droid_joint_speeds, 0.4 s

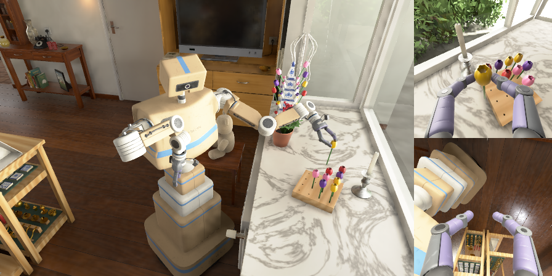R joints 123 31 -88 135 -84 38 -112, 245 -207 236, -15 -5 -99, 62 -78 -5, 36, tips 0 -27 146, 0 26 147. L joints 71 10 64 74 31 -96 -8, 586 559 241, 86 -18 -48, -18 -98 5, 26, tips 0 22 145, 0 -20 146. Torso joints 376. Base. Camera 1055 -715 1110, -63 54 -56, 66 75 -2

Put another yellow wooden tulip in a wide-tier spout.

[0.00, 0.00, 0.00, 0.00, 0.00, 0.00, 0.00, 0.72, 0.000, 0.000, 0.000, 0.000, 0.000, 0.000, -0.23, 0.22, -0.52, 0.59, 0.37, -0.21, 0.61, 0.91, 0.000, 0.000, 0.000, 0.000, 0.000, 0.000, 0.000, 0.000, 0.000, 0.000]
